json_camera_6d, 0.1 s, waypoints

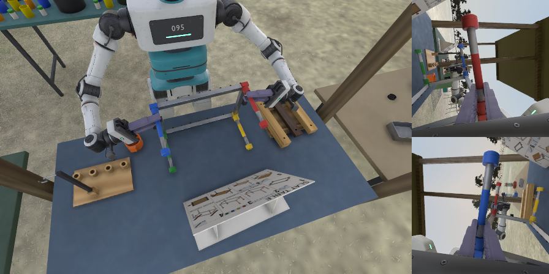R -176 -68 717, 93 -35 -6, 19 35 92, 15. L 171 -164 779, -91 14 -40, 29 -48 -83, 15. Base. Camera 854, 3 -50 -86
{"right": {"position": [-0.176, -0.068, 0.717], "rotation": [0.302, 0.870, -0.390, 0.190, 0.346, 0.919], "gripper": 0.015}, "left": {"position": [0.171, -0.164, 0.779], "rotation": [0.304, 0.868, -0.392, 0.294, -0.477, -0.828], "gripper": 0.015}, "base": [0.000, 0.000, 0.000]}

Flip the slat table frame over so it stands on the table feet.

{"right": {"position": [-0.173, -0.069, 0.703], "rotation": [0.296, 0.905, -0.307, 0.166, 0.268, 0.949], "gripper": 0.000}, "left": {"position": [0.173, -0.163, 0.765], "rotation": [0.298, 0.901, -0.315, 0.325, -0.406, -0.854], "gripper": 0.000}, "base": [0.000, 0.000, 0.000]}
